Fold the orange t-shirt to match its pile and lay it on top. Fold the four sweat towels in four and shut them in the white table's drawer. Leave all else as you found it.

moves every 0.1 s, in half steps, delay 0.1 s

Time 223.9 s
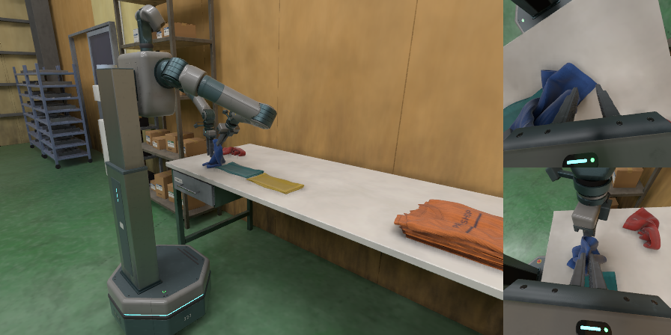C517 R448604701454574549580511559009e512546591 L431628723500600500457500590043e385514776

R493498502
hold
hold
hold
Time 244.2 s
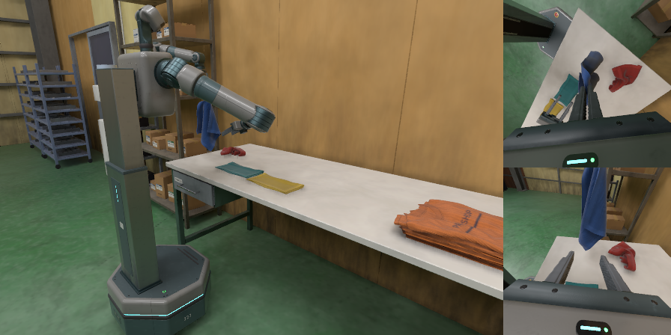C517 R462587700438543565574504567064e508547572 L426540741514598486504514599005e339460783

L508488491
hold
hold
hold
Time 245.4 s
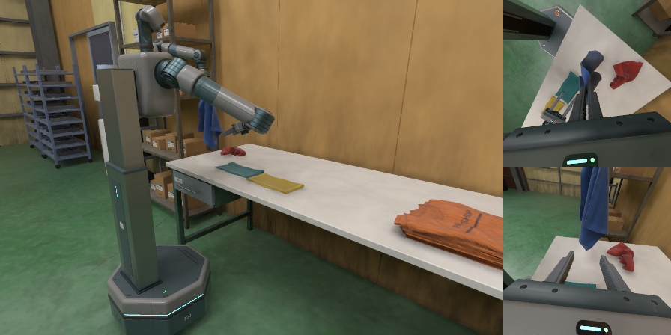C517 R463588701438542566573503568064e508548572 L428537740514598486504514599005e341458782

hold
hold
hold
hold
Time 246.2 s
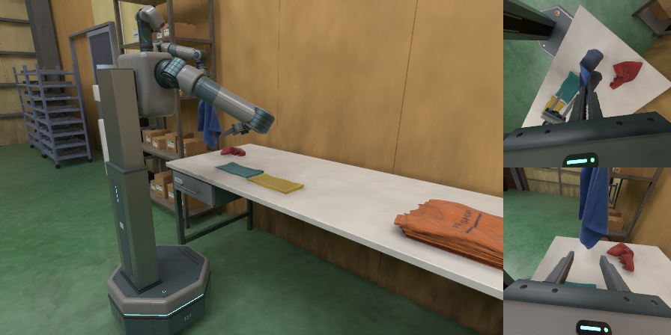C517 R463588701438542566573503568064e508548572 L428537740514598486504514599005e341458782

hold
hold
hold
hold
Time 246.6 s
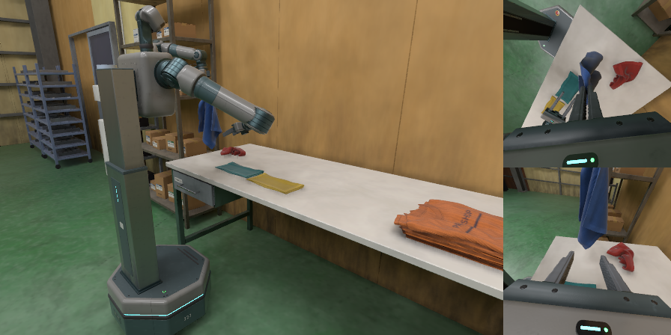C517 R463588701438542566573503568064e508548572 L428537740514598486504514599005e341458782

hold
hold
hold
hold
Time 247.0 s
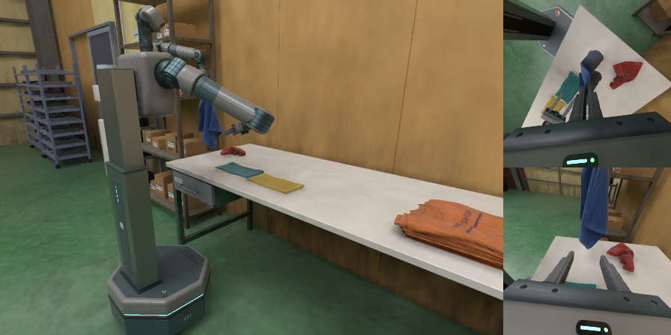C517 R463588701438542566573503568064e508548572 L428537740514598486504514599005e341458782

hold
hold
hold
hold
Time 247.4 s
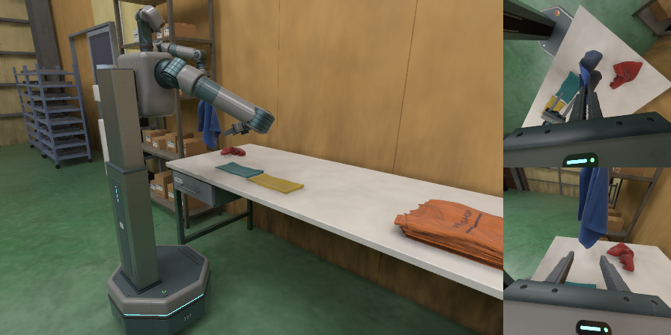C517 R463588701438542566573503568064e508548572 L428537740514598486504514599005e341458782

hold
hold
hold
hold
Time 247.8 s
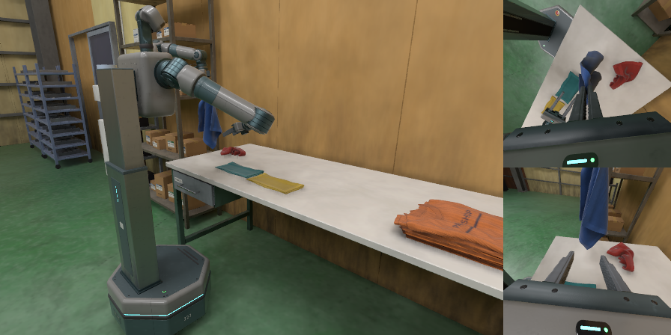C517 R463588701438542566573503568064e508548572 L428537740514598486504514599005e341458782

hold
hold
hold
hold
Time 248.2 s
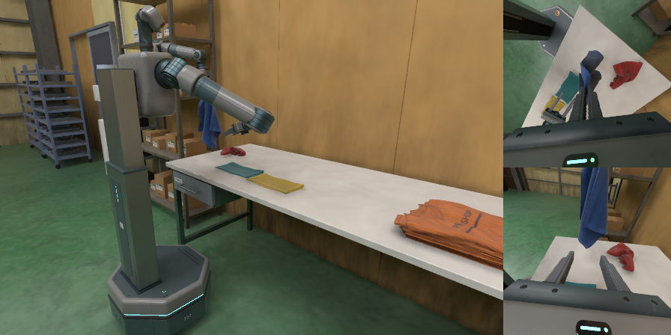C517 R463588701438542566573503568064e508548572 L428537740514598486504514599005e341458782

hold
hold
hold
hold
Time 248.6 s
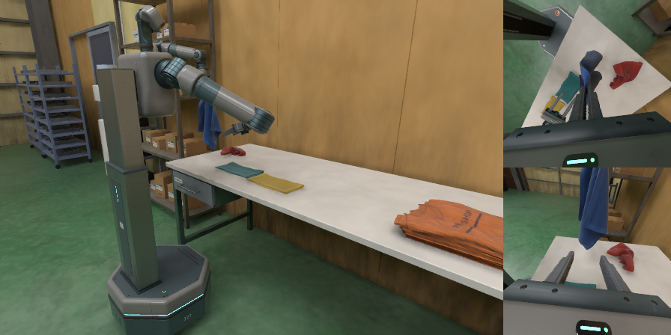C517 R463588701438542566573503568064e508548572 L428537740514598486504514599005e341458782

hold
hold
hold
hold
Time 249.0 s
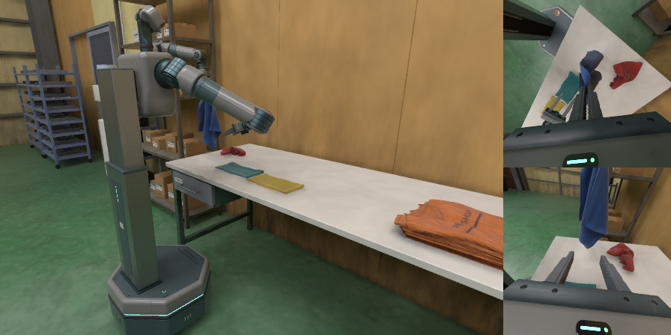C517 R463588701438542566573503568064e508548572 L428537740514598486504514599005e341458782

hold
hold
hold
hold
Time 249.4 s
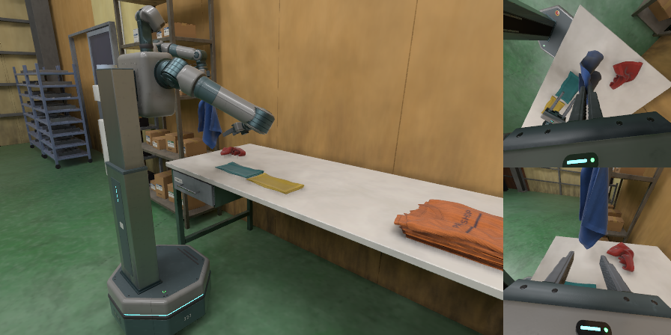C517 R463588701438542566573503568064e508548572 L428537740514598486504514599005e341458782

hold
hold
hold
hold
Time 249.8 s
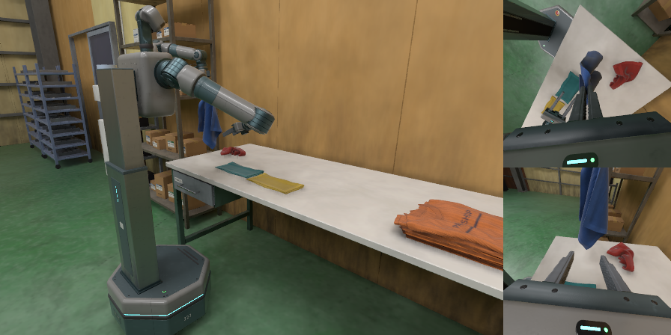C517 R463588701438542566573503568064e508548572 L428537740514598486504514599005e341458782

hold
hold
hold
R496496504500502500500 L499498499500494500500
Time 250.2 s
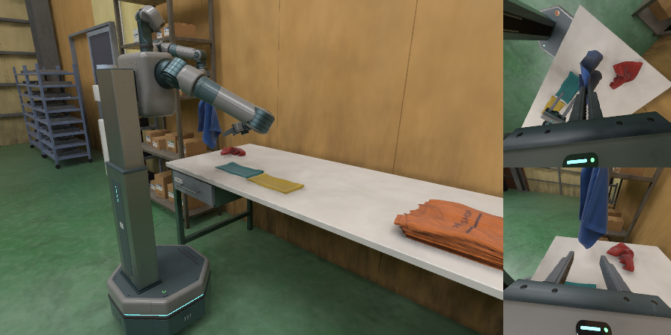C517 R463588701438542566573503568064e508548572 L428537740514598486504514599005e341458782

R495494509500504500497 L497498500500486500500
R490490513501506499500 L497498500500478503500
R489488517501506499500 L496498499500474503500
R488486519501506499500 L497498497502470504500
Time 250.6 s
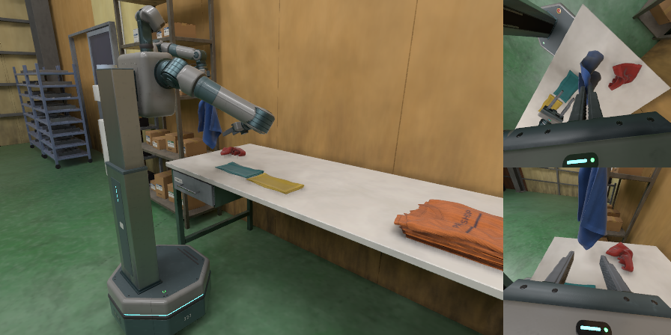C517 R463587703439542567575503566064e508548573 L428537740515598487495514599005e341457782

R488486519500508500500 L499498499501470501500
R488488519500508500500e508492515 L499498499501468501500
R489488520503508500496e508492515 L499498499501468501500
R489488520503508500500e506494517 L497498497501468501500
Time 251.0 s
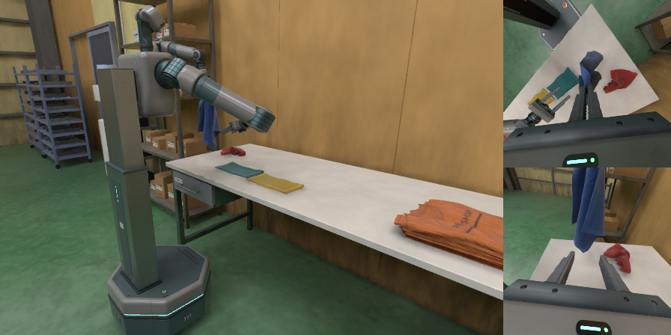C517 R461585706442542570578503563061e509547575 L428537740515598490480513597005e342455781

R489488520501508499500e505496515 L499498499501468501500
R489488520501508499500e505496518 L499498499501468501500
R488488519501508499497 L497498500501468501500
R488488519 L496498499501468501500
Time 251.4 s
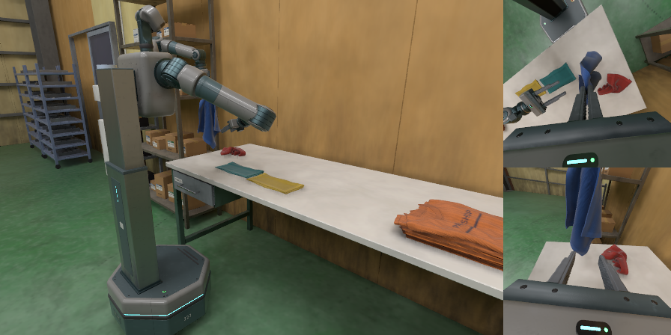C517 R460584710445542573580502560057e510546577 L428537740516599493462512592005e343452779

R489486520501506501500 L497498500500468500500e507482490
R489486520501508501500 L499498499501468499500
R488488519501508501497 L499498499501470499500
R488488519501508499500 L497498497501470499500
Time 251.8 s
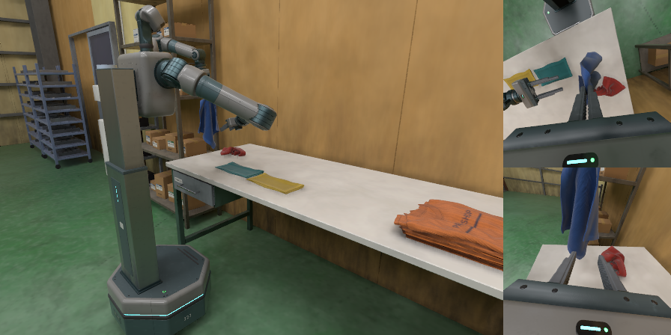C517 R458582713448541575583501556054e511546580 L428537740516599497446512583005e343449778

R488488519501508499500 L497498497500468500500
R489486520503508500500 L497498500500468500500
R488488519503508500497 L497498500501468499500
R488488519503506500500 L499498499501468499500
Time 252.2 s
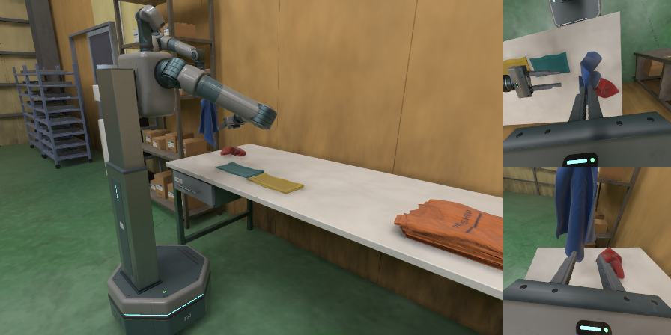C517 R457580717452540578585501552051e511546582 L428537740517599500432512572005e344446776

R488486519503506500500 L497498497500468497500
R489486520501508501500 L497498497500468497500
R489486520501508501497 L499498499500470497500e507484490
R486488520503508500500 L499498499500470497500
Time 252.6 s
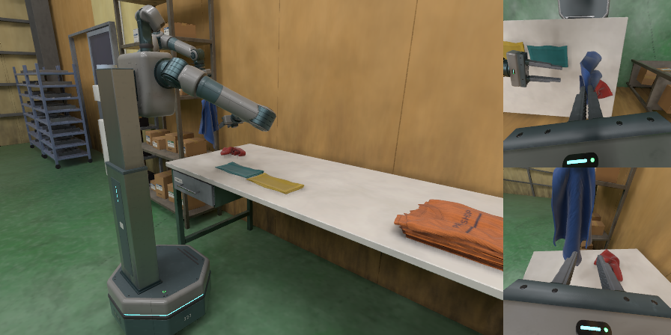C517 R455578720455539580587500549048e510548585 L428537740518598504420512558005e345444775

R488488519503508500500 L499498499500470497500
R491490516 L497498500500472497500
R493488513503506500500 L497498497500478497500
R495494509 L497498497501486499500
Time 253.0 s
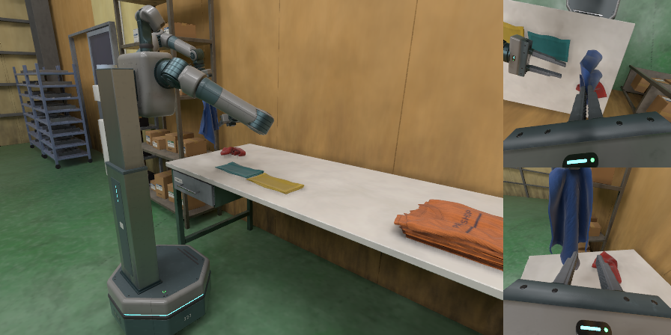C517 R453576723458538583589500545045e508552587 L428537740518598507411514543005e346441773

hold
L499498499
hold
hold
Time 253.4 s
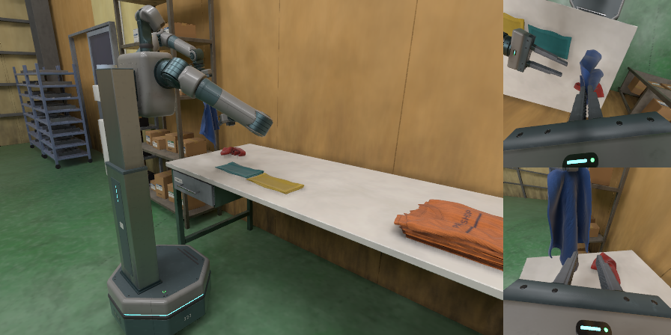C517 R453576725460537583590500544045e507554588 L428537740518598508409514538005e347440772

hold
hold
hold
hold
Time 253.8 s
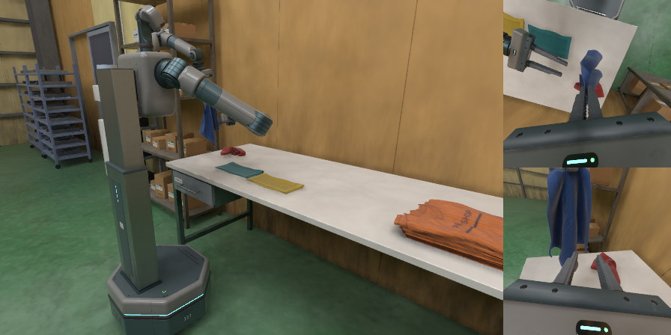C517 R453576725460537584590500544045e507554588 L428537740518598508409514538005e347441772

hold
hold
hold
hold
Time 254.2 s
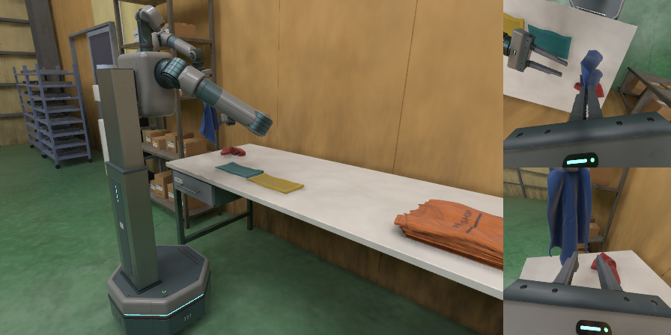C517 R453576725460537584590500544045e507554588 L428537740518598508409514538005e347441772

hold
hold
hold
hold
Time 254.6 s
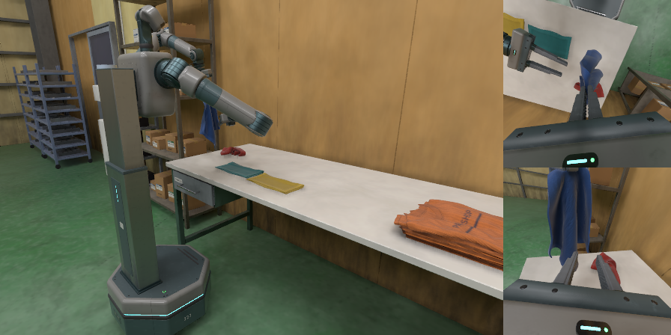C517 R453576725460537584590500544045e507554588 L428537740518598508409514538005e347441772

hold
hold
hold
hold
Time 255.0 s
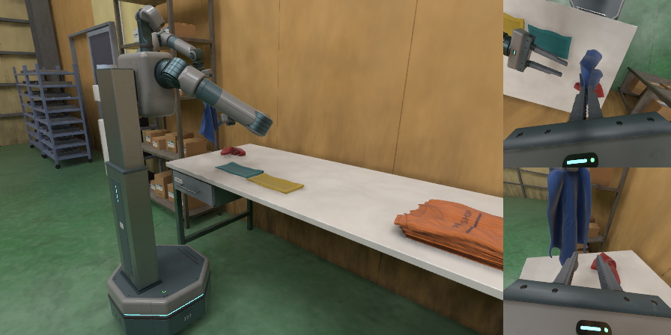C517 R453576725460537584590500544045e507554588 L428537740518598508409514538005e347441772

hold
hold
hold
hold
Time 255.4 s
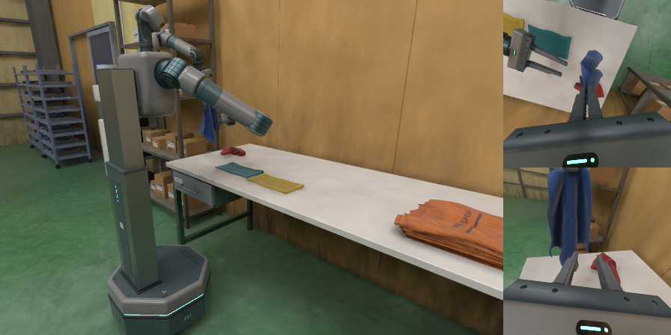C517 R453576725460537584590500544045e507554588 L428537740518598508409514538005e347441772

hold
hold
hold
hold
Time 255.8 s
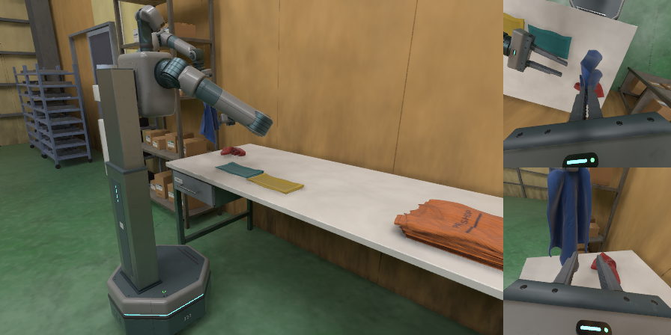C517 R453576725460537584590500544045e507554588 L428537740518598508409514538005e347441772

hold
hold
hold
hold
